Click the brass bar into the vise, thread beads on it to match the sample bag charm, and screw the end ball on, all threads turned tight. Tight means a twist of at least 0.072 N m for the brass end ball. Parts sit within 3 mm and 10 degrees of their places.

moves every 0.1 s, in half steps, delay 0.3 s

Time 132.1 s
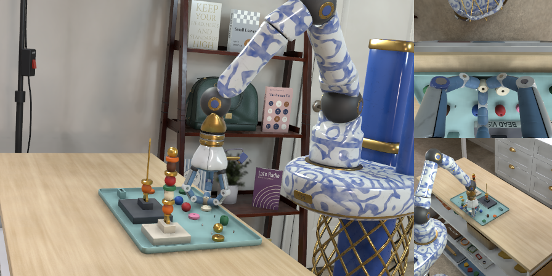C510 R508597567500600500489500401013t500485632i513507632m488507632e561472569

R496428496
R486410489
R472400480e532478515
R461402471501500497500e518490504
R449408461e501502497
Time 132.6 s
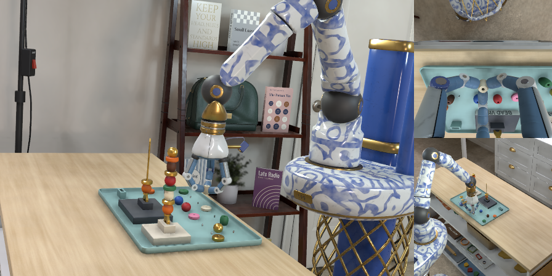C510 R508588567499600500489500401013t500485632i513507632m488507632e566467572

R439418455e486512489
R434424448
R427432445
R425442441
R426458443
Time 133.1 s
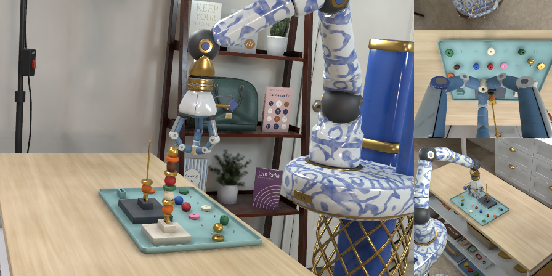C510 R497563558500600500489500401013t500485632i513507632m488507632e569465573

R433474447
R449488461
R467496474
R485500488
hold
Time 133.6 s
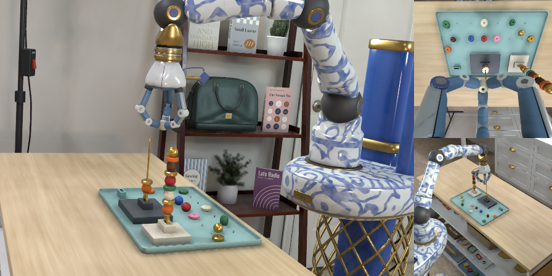C510 R478549544501600500489501401013t500485632i513508632m488507632e555476568

hold
hold
hold
R498512501
R498526501
R500530500
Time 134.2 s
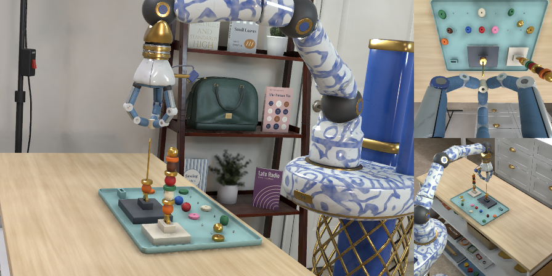C510 R474548540501600500489500401013t500485632i513508632m488507632e550480567

R499526498e501510488
R500524500
R500528500
R500548500
R500570500
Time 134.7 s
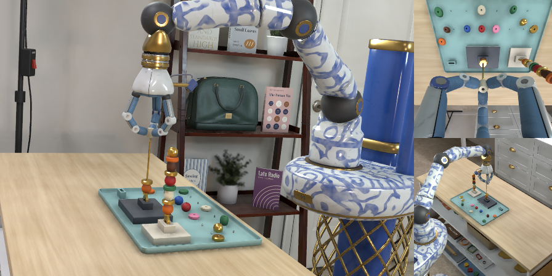C510 R474554540501600500489500401013t500485632i513508632m488507632e550482566

R500576500
R500570500
R500550500
R500530500
R500512500
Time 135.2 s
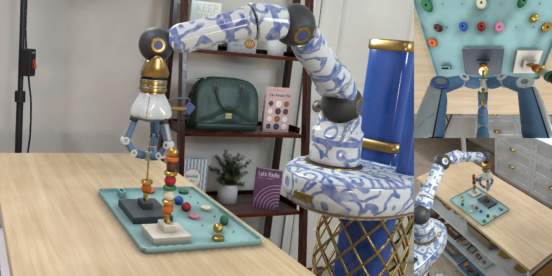C510 R474568540501600500489500401013t500485632i513507632m488507632e549486564

R500504500
hold
hold
R500496500t500503498i496497497m504498497
R500492500t500501500i499500500m501500500
R500482500t500499500i501500500m499500500
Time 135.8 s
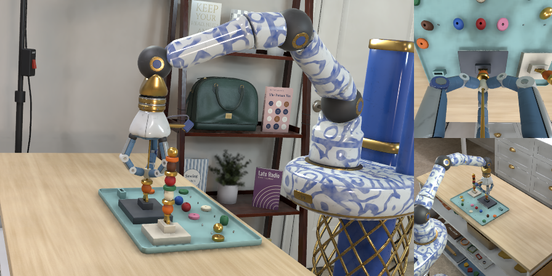C510 R474576540501600500489500401013t500485632i513507632m488507632e548488562

R500464500500502500500t500498500i501501500m499501500
R500434500500506500500t500497499i502501499m498501499e513482504
R501410502500510500500t500497499i502501499m498502499
R507408514500514500500t500494500i506503500m493504500
R515424535500516500500i505503501m494504501
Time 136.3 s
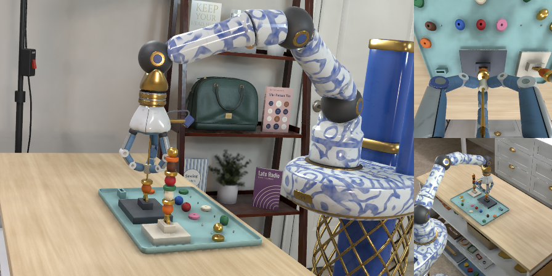C510 R474572540500600500489500401016t500484632i515508633m487507632e548487563

R526476561500518500500t500496501
R533528579502520499500
R538554588502520499500e529470512
R536558589500520500500
R538558588500520500500
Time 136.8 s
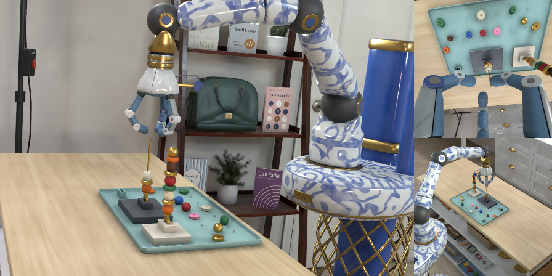C510 R477554548500600499476499403029t500477632i520511633m480511632e555477568

R539560590502520499500
R537562587502520499500
R535562583502518499500e492498511
R531564570502516499500e485506505
R524564553500512500500e479512502
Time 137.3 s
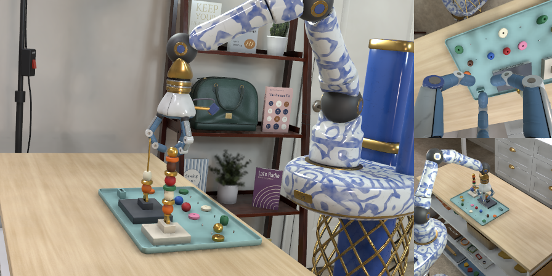C510 R487570572500600499458499409031t500476633i520511633m480512632e559470573

R514552531e478514500
R505534515503502501500e484512499
R502516504e492508497
hold
R500500500
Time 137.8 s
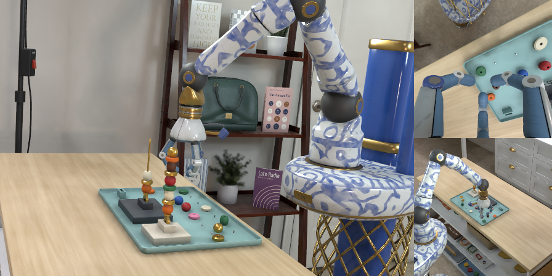C510 R494586588500600499447499415031t500476633i520511633m480512633e555471575

hold
hold
R500512500
R498526501
R498536501
R500540500
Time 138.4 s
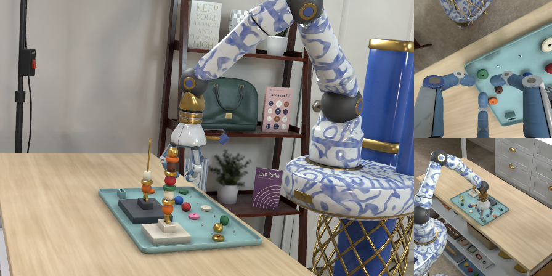C510 R494589589499600500447500415031t500476633i520511633m480512633e554472574

R500532500
R500518500
hold
hold
R500502500
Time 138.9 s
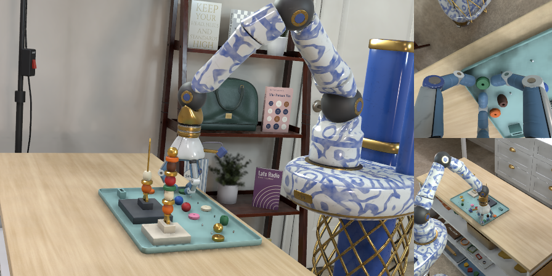C510 R494598589500600501447500416031t500476633i520511633m480512633e549476574

hold
Rt500504500i497499500m502499500
Rt500506500i495498500m504498500
Ri495497500
Rt500504500i495497500m504497500
Rt500503500i495497500m504497500
Rt500498500i500500499m504497500
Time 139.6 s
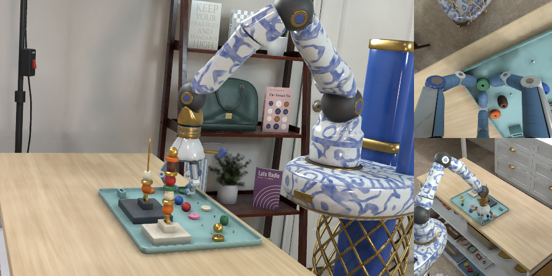C510 R494598589500600501447501415025t500480632i517510633m482511633e549477573

Rt500500499i498498498m501499499
Rt500503498i495496496m505498497
R501500502m504498497
R501492502i495497498
R500478500
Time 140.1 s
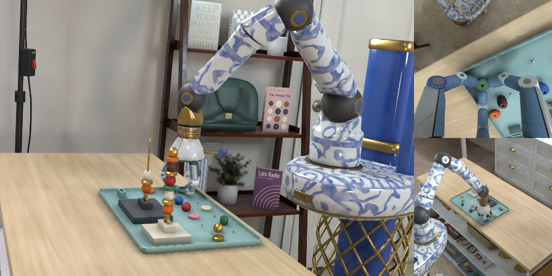C510 R494598588500600501447500415020t500481632i515509632m485508633e549477573

R500452500500498500500t500504498i494497497m505497497
R499428498499496498500t500505497m506496496e538468508
R498406496499490498500i493496496e547460512
R495394487500484500500t500506496i492496495m507495495e549458518
R486396469500482500500i492495494m508495494e543466514
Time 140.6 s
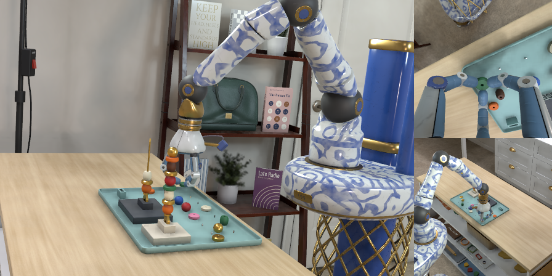C510 R494591589500600500447500415019t500481633i515508633m485509633e552474575

R477406451500480500500t500507496i491495494e530482505
R469422430500478500500
R464436415500478500500m508494494
R459446406499478498500
R459452402499478498500
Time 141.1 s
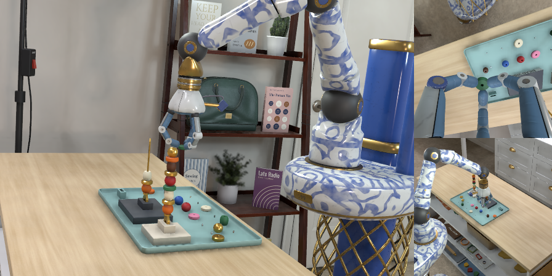C510 R490565581499600500461499408019t500482633i515508633m485509632e563465578

R458454404500480500500
R460456404500480500500
R464462411498482501500e466544472
R467470421498486501500
R476488445498492501500
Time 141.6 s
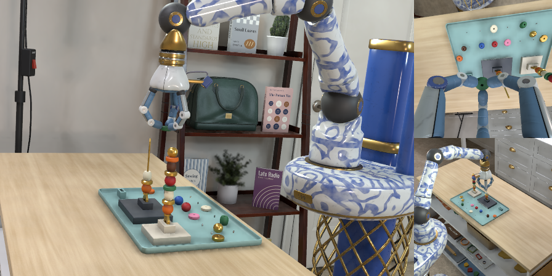C510 R480551556500600501480501402019t500482633i515508633m485508632e559470572

R486506469
R495508487t500506496i493495495m507495495
Rt500505497i494496497m505495496
hold
hold
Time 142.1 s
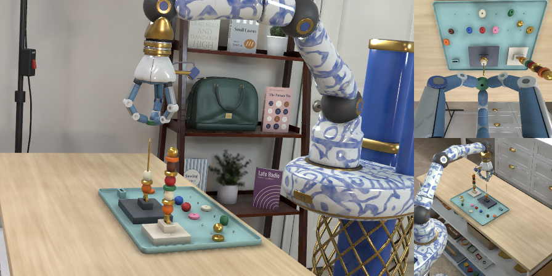C510 R474547541500600500488500401019t500482633i515508633m485508632e551480567

hold
R500514500
R499528498
R499534498
R501532497
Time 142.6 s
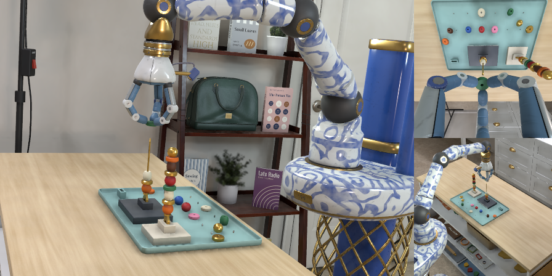C510 R474547540500600500488500401019t500481633i515508633m485508632e551480567

R502526499
R500524500
R500536500
R500554500
R499566498
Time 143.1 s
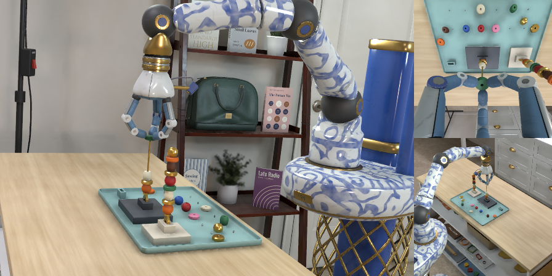C510 R474555540500600500488500401019t500481633i515508633m485508632e551482566

R500566500e494522483
R500548500
R500530500
R500512500
hold
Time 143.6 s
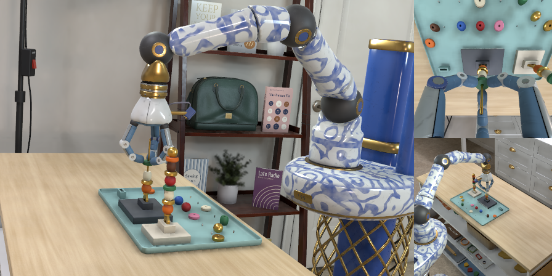C510 R474570540500600500488500401019t500481633i515508633m484508632e549486563

hold
Ri495496496
Rt500503498i497498498m503498498
R500498500t500500499i499500500m501500500
R500490500t500499500i501501500m499501500
R500476500t500498500i502501500m498501500
R500450500t500497500i503502500m497501500
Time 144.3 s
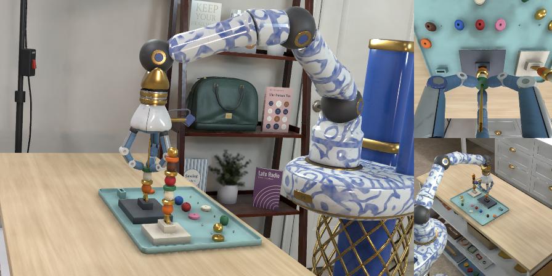C510 R474573540500600500488500401019t500481633i515508633m484507632e549487562

R500422500t500496500i506503500m496503500
R501402502i504503499
R502392504500502500500t500499500
R524414512500504500500e527464513
R558460531e560446512
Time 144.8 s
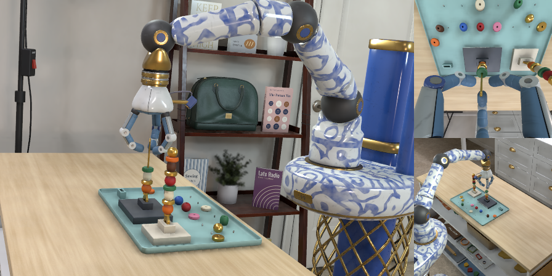C510 R474560540500600500488499401027t500478633i518510633m482509632e550484564

R582504542502502499500m500501500e576436518
R586536546501504497500e571444520
R574566539
R554588527502502499500
R530602516502502499500
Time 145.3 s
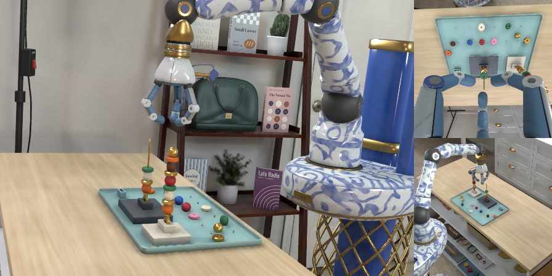C510 R487548547499600500486499401030t500477633i520512632m480511632e562471569

R514608506500504500500
R504604503e475538468
R500594500500502500500e475540468
R500576500
R501550502
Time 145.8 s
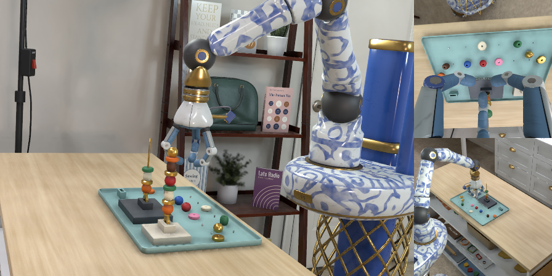C510 R497573552500600500483500401030t500477633i520512632m480512633e567469569

R501526502
hold
hold
hold
hold
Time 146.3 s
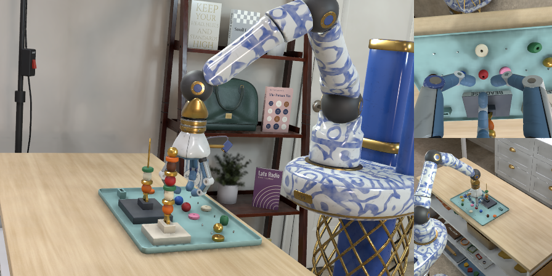C510 R497588552500600500482500402030t500477633i520512632m480512633e561476563

hold
R500512500
R502526499
R501536497
R502538499
R500530500
R500518500
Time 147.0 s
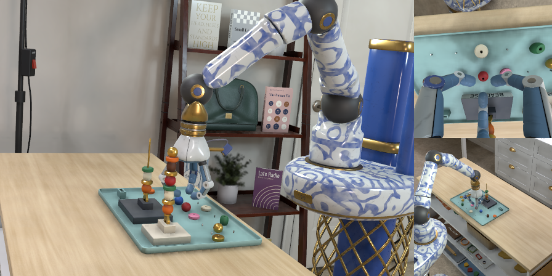C510 R497591552500600500482500402030t500477633i520512632m480512633e560478563

R500506500
hold
R500500500
hold
Rt500503500i498498500m502499500
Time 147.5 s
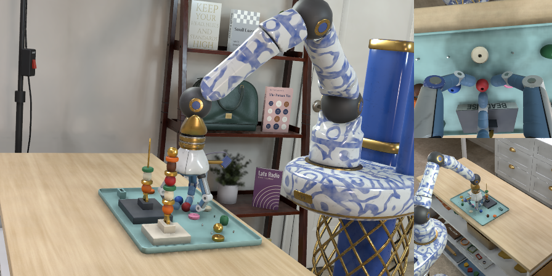C510 R497597552500600500482500402030t500477633i520512632m480512633e558481561

Rt500505500i496497500m504497500
hold
Rt500504500i496498500m504497500
Rt500503500i496498500m504498500
Rt500499500i496498500m504498500
Rt500498500i496498500m500501500
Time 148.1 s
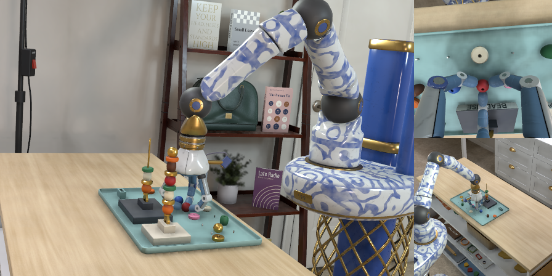C510 R497597552500600500482500402022t500482633i517509633m483509633e558481561

Rt500501498i498499498m503499498
Rt500505498i495497496m506497496
Rt500506497i494497495m507496495
hold
R500492500t500504498i495497497
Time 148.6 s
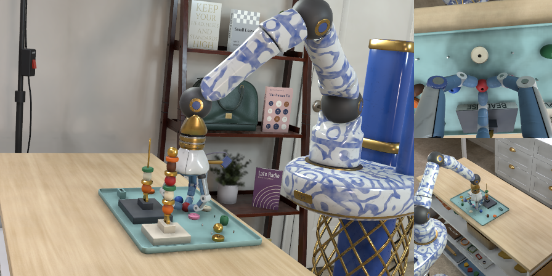C510 R497597552500600500482500402018t500481632i514508633m485509633e558481561

R500480500m506497497
R500458500
R501436502e525472510
R501416502500498500500
R500402500
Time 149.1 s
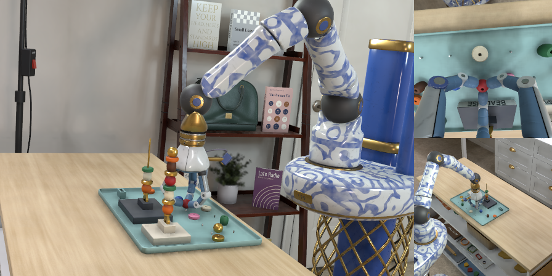C510 R497594552500600500482500402016t500483632i513508632m486508632e558480562

R499396498502496499500t500505497i493497496m507496496
R495394498502496499500t500506497i492496495m508495495
R485396492502496499500e517480520
R470404486500496500500e500494509
R446426473500496500500
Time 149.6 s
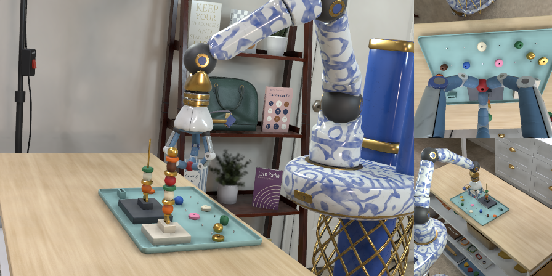C510 R497570552500600500485500401016t500483632i513508632m486508632e566470568

R426448464500496500500
R419472460
R427486463500498500500
R446494473500498500500
R467500483
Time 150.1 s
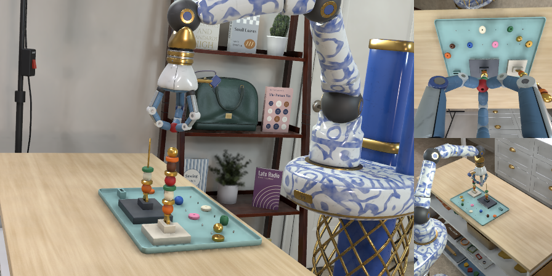C510 R484549545499600500488500401016t500483632i513508632m487508632e563470569

R485502492t500505497i494497496m507496496
Rt500504497i495497497m505497496
hold
hold
Rm506497497
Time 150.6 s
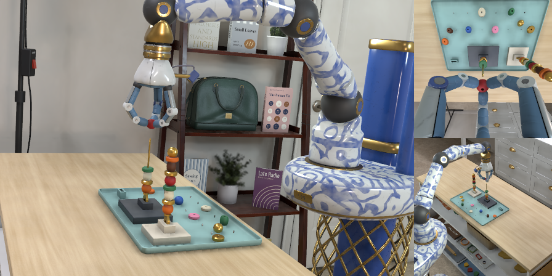C510 R474548540500600500489500401016t500483632i513508632m487508632e551480567

hold
hold
R500510500
R500522500
R500528500
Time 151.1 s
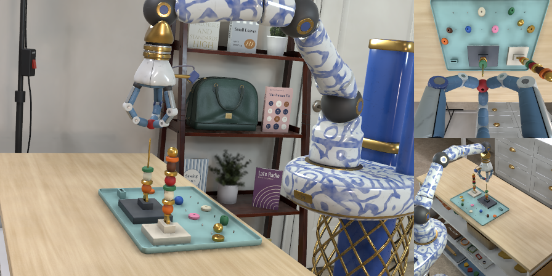C510 R474548540500600500489500401016t500483632i513508632m486509632e551480567

R500526500
R501522502
R500520500
R500532500e499512489
R500548500e497516486
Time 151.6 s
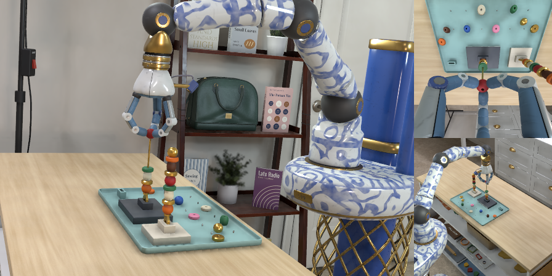C510 R474554540500600500489500401016t500483632i513508632m486509632e551481566

R500558500e495518487
R500556500
R500540500
R500524500
R500510500
